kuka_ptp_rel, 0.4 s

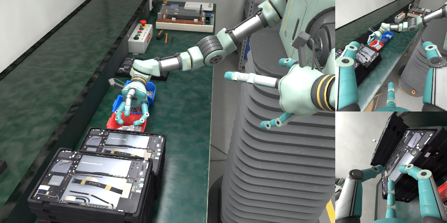R joints 48 -6 -35 41 122 -75 112, 577 184 163, -1 98 -19, 0 -19 -98, 40, tips 0 -28 147, 24 14 147, -24 14 146. L joints -11 51 77 136 -92 125 -117, 228 344 423, 50 -73 -47, -59 -68 43, 142, tips 0 82 147, 71 -41 147, -71 -41 147. Torso joints 404. Camera 353 883 762, 11 -78 -62, -99 -14 1

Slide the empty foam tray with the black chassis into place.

R: PTP_REL {A1 -2.19, A2 6.07, A3 -0.84, A4 11.22, A5 0.56, A6 -0.94, A7 7.24}
R: GRIP(40.8)
L: PTP_REL {A1 0.69, A2 -5.25, A3 -7.50, A4 3.42, A5 -5.92, A6 -6.45, A7 9.81}
L: GRIP(120.3)
L: SET_thumb({thumb_x 0.0, thumb_y -14.5, thumb_z 0.3})
L: SET_index({index_x -13.6, index_y 7.9, index_z 0.5})
L: SET_middle({middle_x 13.6, middle_y 7.8, middle_z 0.5})
